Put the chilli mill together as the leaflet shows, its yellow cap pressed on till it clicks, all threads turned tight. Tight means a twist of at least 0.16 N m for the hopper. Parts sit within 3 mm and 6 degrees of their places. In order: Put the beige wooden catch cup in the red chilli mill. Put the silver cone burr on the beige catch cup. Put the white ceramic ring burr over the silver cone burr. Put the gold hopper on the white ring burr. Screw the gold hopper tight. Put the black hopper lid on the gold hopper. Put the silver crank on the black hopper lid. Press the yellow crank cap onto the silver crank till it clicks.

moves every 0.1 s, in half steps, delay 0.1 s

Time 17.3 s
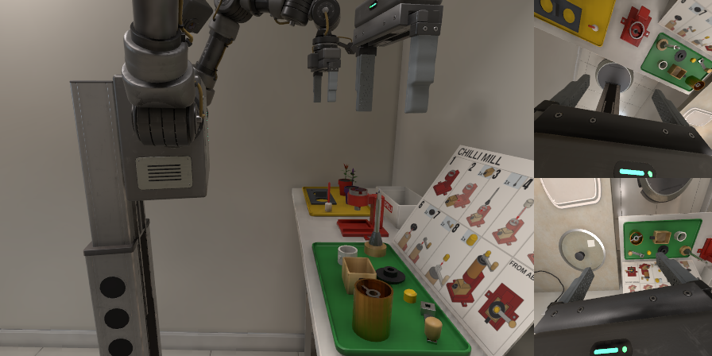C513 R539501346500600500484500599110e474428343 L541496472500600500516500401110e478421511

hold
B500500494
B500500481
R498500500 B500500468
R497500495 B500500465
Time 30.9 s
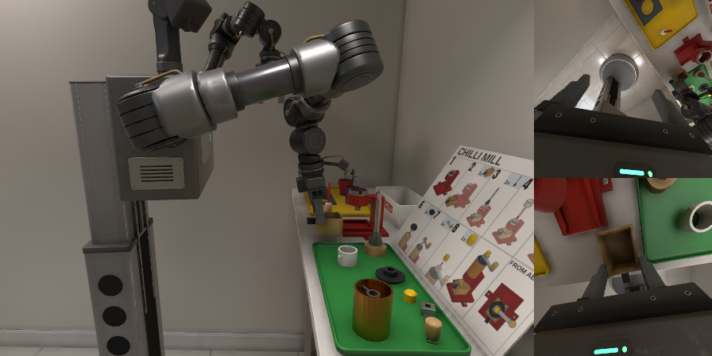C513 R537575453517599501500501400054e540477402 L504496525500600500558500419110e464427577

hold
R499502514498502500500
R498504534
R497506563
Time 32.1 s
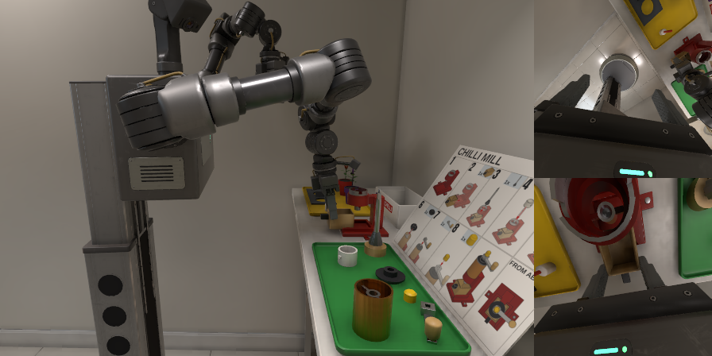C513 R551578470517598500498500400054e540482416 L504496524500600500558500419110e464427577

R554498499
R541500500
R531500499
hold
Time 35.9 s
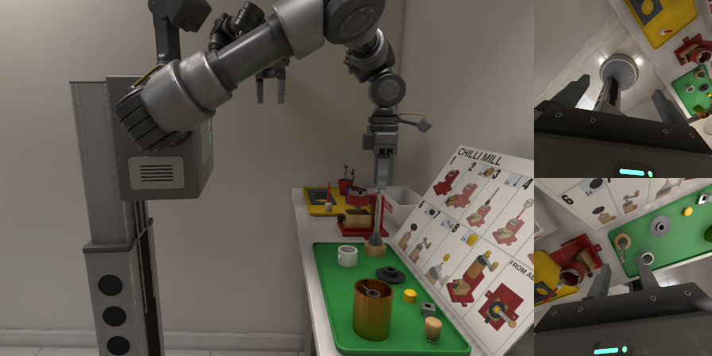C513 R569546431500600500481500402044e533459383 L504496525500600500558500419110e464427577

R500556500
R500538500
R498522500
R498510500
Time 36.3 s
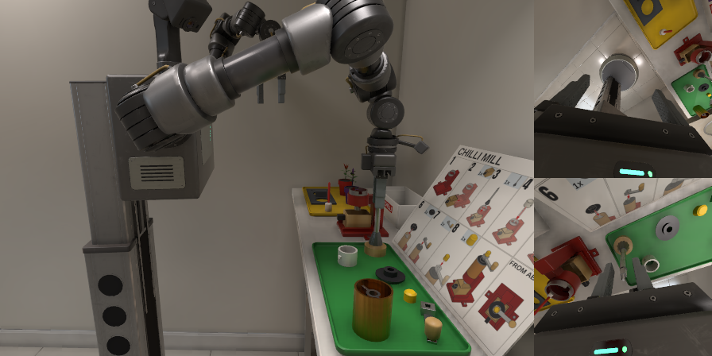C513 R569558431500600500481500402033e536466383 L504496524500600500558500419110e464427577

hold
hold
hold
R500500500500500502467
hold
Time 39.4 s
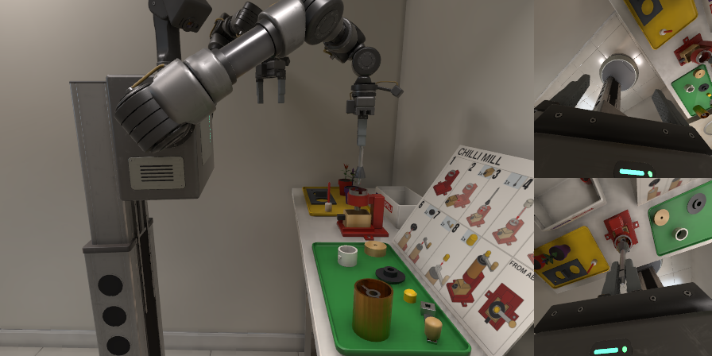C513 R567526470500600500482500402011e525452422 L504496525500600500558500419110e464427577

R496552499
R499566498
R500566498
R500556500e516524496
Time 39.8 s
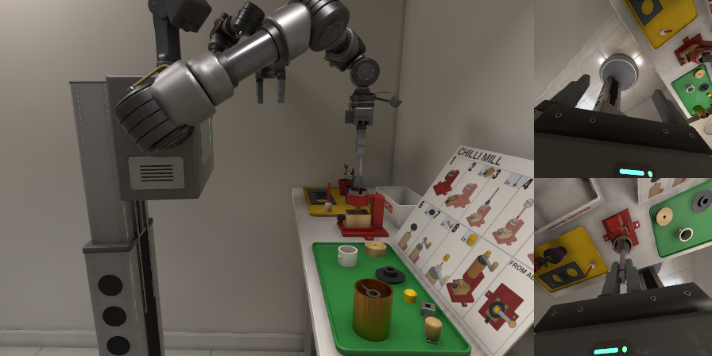C513 R567533469500600500481500402011e528456420 L504496525500600500558500419110e464427577

R500538502e509516498
R498530500
hold
hold
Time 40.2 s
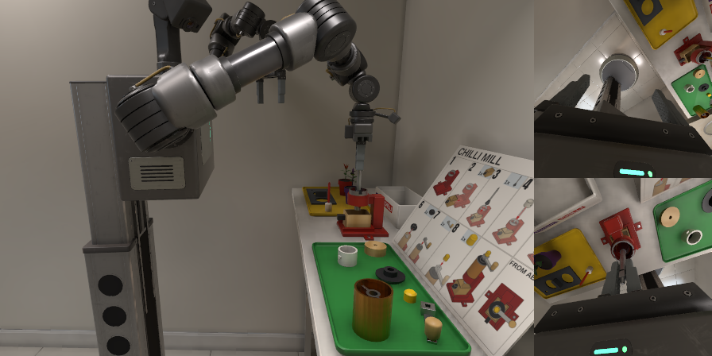C513 R567543469500600500482500402011e531461419 L504496525500600500558500419110e464427577

R500500500
hold
hold
R498502500500500500540
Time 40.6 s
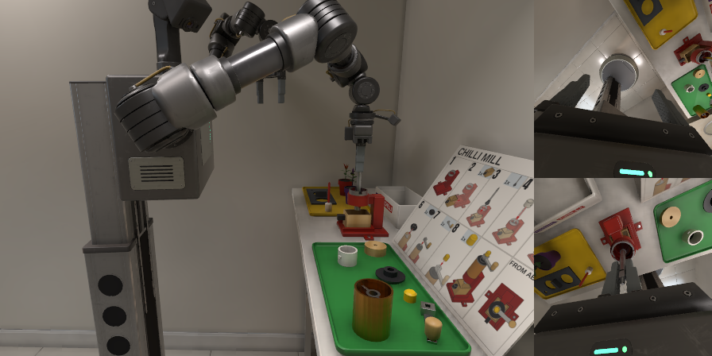C513 R567544469500600500481500402011e531461419 L504496525500600500558500419110e464427577

R500502500500500500540
R500502500500500500540
R500502500500500500540
R500500500500500500540
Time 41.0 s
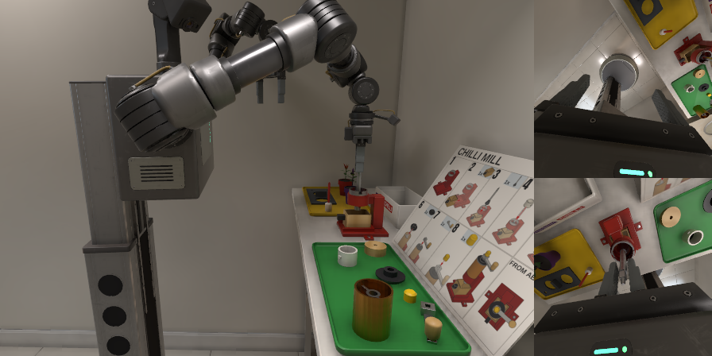C513 R567544469500600500482500402025e531461419 L504496525500600500558500419110e464427577

hold
hold
hold
R499492498
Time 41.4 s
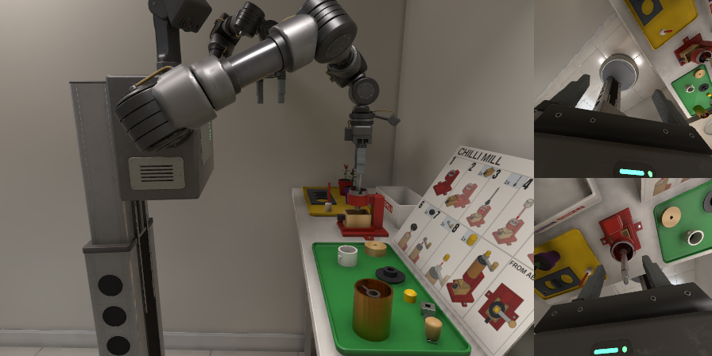C513 R567545470500600500482500402065e531461419 L504496525500600500558500419110e464427577

R499478498500498500500
R481468487499490496500
R451468472498474489500
R424480450499460485500
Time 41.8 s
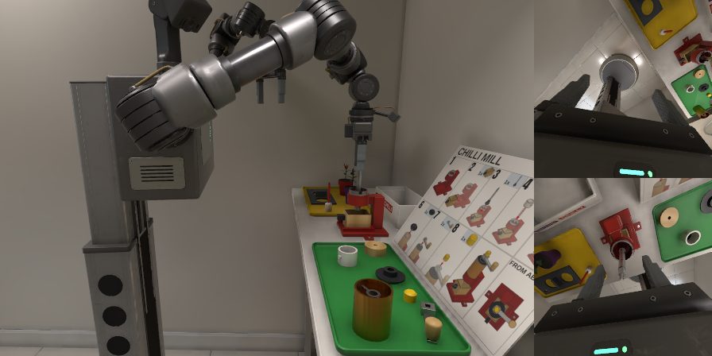C513 R566541469501600500483500401065e530459418 L504496525500600500558500419110e464427577

R413496433500448482500
R425518420502444482500
R445540412503440480500
R467556407507438481500e506516384
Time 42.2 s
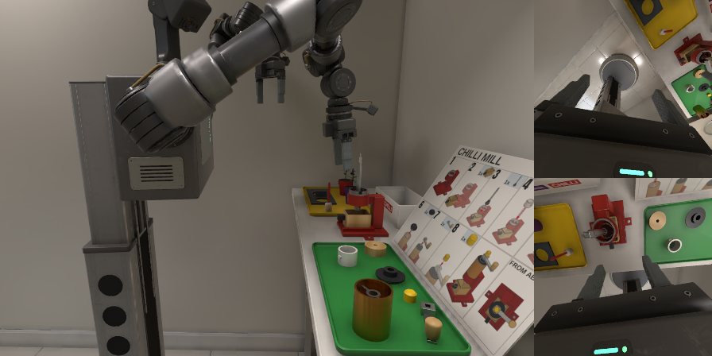C513 R552540458513599502514500401065e529451399 L504496525500600500558500419110e464427577

R484566407509436482500
R494568408511438482500
R502572408513438482500
R504572408512440484500
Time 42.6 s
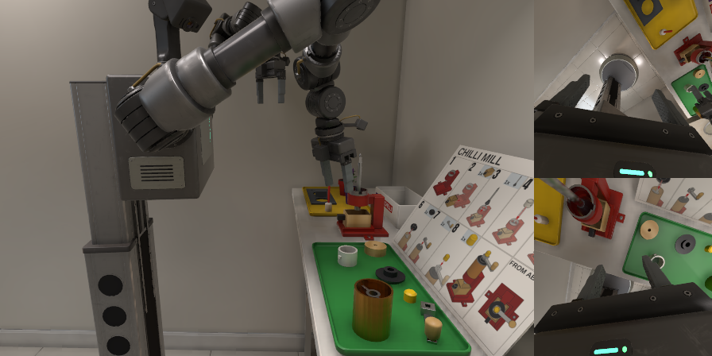C513 R547550443521597512548500412065e530457376 L504496525500600500558500419110e464427577

R505572413514444487500
R505566423513452489500e464592361
R503554437511464490500
R502540457506476493500
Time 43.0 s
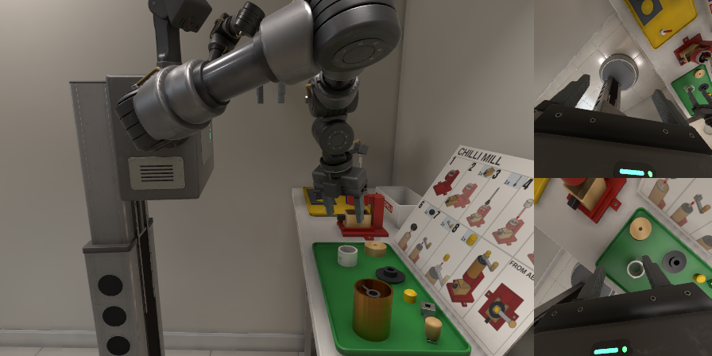C513 R548565424523592531579501439065e526475348 L504496524500600500558500419110e464427577

R499526479503486497500
R499516494
hold
hold
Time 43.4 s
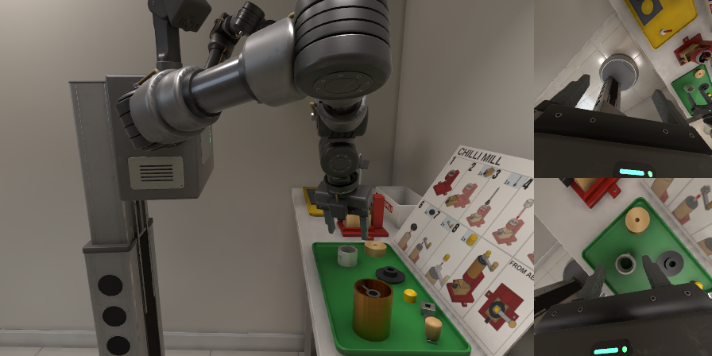C513 R548571419522591536586500449065e522482338 L504496524500600500558500419110e464427577

R500500500
hold
R500502500
R502512500
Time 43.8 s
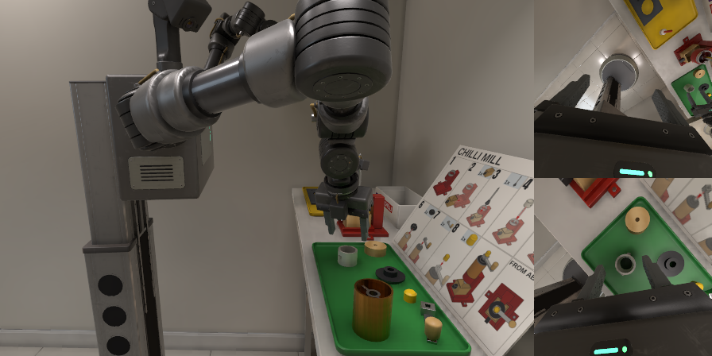C513 R548571419522591536586500449065e522483338 L504496524500600500558500419110e464427577

R502526500
R502540500
R500546500
R500538500
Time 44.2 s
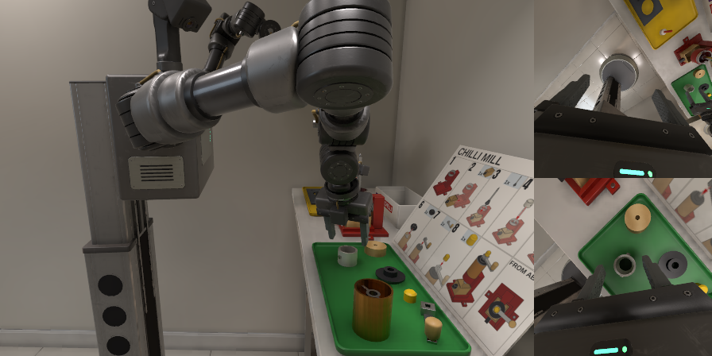C513 R548575419522591536586500449065e524486339 L504496525500600500558500419110e464427577

R500526500
hold
hold
hold
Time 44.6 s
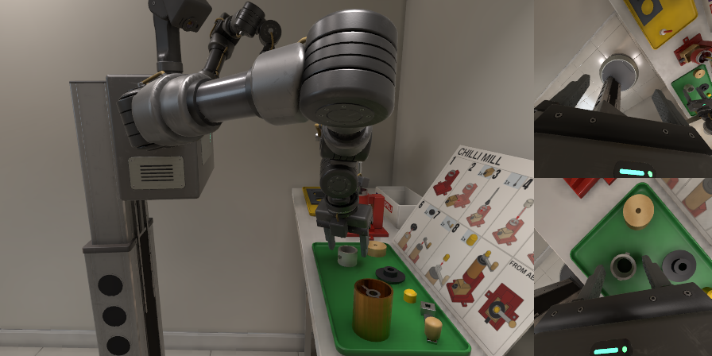C513 R549581419522591536586500449065e525490339 L504496525500600500558500419110e464427577

R500500500500500500464
hold
hold
hold
hold
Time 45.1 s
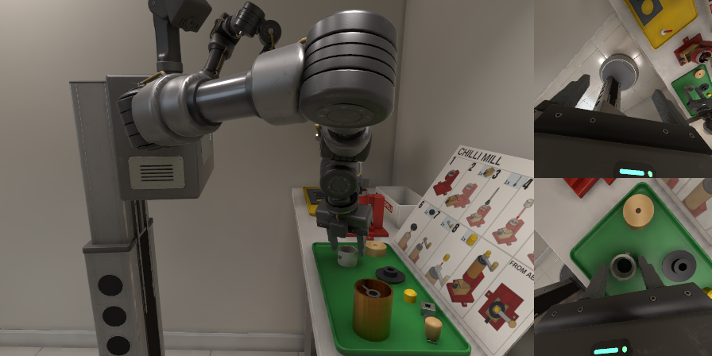C513 R549581419522591536586500449046e525490339 L504496525500600500558500419110e464427577

hold
R500496500
R500486502500498500500
R501468506500496500500
R507444522500486500500e501456515
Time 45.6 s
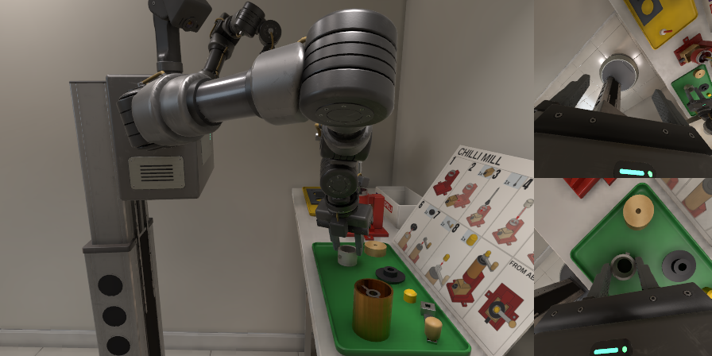C513 R549581419522591536586500449043e525490339 L504496525500600500558500419110e464427577

R513424540500476500500e505442528
R519410556500468500500e509436539
R520408562500462500500e510438544
R522410563500460500500e510440550
